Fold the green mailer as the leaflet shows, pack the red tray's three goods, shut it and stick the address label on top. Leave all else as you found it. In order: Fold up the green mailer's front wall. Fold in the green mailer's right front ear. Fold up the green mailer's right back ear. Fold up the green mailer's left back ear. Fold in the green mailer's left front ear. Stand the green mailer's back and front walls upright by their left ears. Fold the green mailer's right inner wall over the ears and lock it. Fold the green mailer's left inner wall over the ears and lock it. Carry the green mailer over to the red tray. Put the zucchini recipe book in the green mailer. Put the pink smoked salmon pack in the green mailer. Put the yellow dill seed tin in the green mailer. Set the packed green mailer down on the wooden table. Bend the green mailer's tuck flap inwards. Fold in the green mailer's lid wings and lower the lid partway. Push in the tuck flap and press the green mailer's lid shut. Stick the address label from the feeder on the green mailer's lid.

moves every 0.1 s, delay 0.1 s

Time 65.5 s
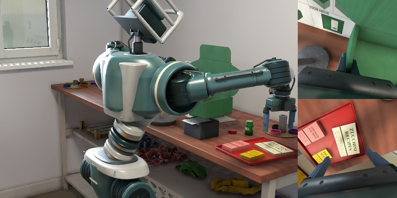C513 R630620643500600500593500536110e602553574 L546613727543586528555500417009e458554748

R500500500
hold
hold
L500499501
hold
L500499500
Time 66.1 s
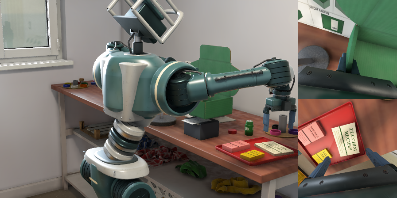C513 R630620643500600500593500536110e602553575 L546613727543586528555500417009e457554748

hold
hold
R500514501
R499528502
R499535503
R499535503
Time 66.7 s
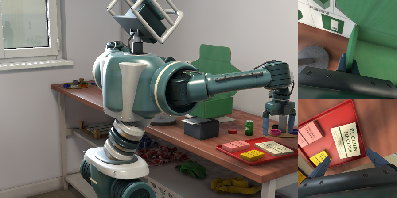C513 R630626644500600500593500536110e603556575 L546613727543586528555500417009e457554748

R499534501e501512506
R500530500500500500497 Le500496499
R501518501
R501506501500500500497
R501500501501500500497
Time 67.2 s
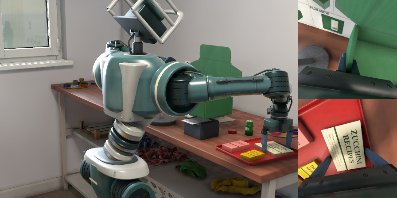C513 R630642644500600500593500536107e603562579 L546613727543586528555500417009e457553748

hold
R500500499500500500497
hold
R500500500500500500497
hold
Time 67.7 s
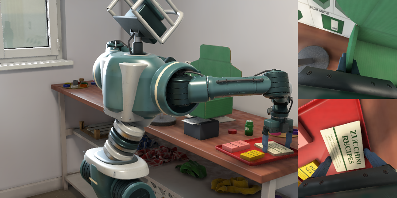C513 R630642645500600500593500536101e603563579 L546613727543586528555500417009e458553748

R500500500500500500497
hold
R500500500500500500497
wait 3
R499477499
R496454499
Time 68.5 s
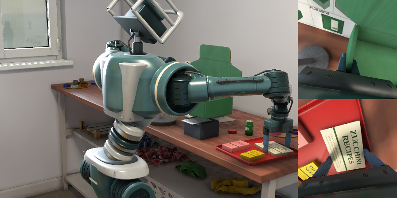C513 R630642645500600500593500536095e603563579 L546613727543586528555500417009e458553748

R492444498500499499500
R489447496e496474489
R488448495500499500500e494473487
R487447495500498501500e494476489
R486446495500498501500e493477491
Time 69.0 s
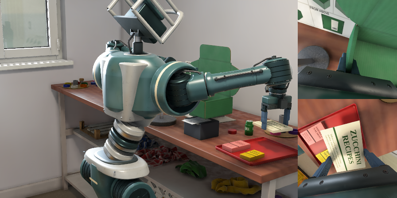C513 R626615643501600500593499537095e601550572 L546613727543586528555500417009e458553748

R485448494500498500500
R476455492500496500500
R466465489500494500500
R455481489500493501500
R449494496500492501500e495492490
